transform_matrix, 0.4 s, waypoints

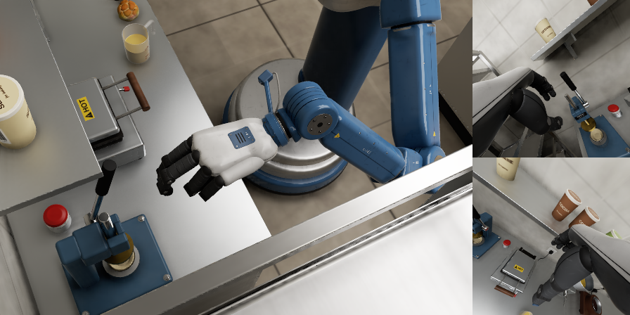R 769 85 593, 0 0 -100, 100 0 0, 136, tips 21 -15 175, 30 148 177, 6 149 178, -18 150 173, -40 147 146. L 747 511 435, 55 0 -84, -84 0 -55, 58, tips 21 -27 177, 34 -106 178, 9 -107 178, -14 -57 94, -30 -56 84. Camera 910 888 1390, -26 -36 -90, -89 44 8
right matrix: 0.001 1.000 -0.002 0.769 1.000 -0.001 -0.003 0.085 -0.003 -0.002 -1.000 0.593; gripper: 0.136; thumb: 0.021 -0.015 0.175; index: 0.030 0.148 0.177; middle: 0.006 0.149 0.178; ring: -0.018 0.150 0.173; little: -0.040 0.147 0.146
left matrix: -0.001 -0.838 0.545 0.747 -1.000 0.001 0.000 0.511 0.000 -0.545 -0.838 0.435; gripper: 0.058; thumb: 0.021 -0.027 0.177; index: 0.034 -0.106 0.178; middle: 0.009 -0.107 0.178; ring: -0.014 -0.057 0.094; little: -0.030 -0.056 0.084

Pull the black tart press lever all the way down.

done
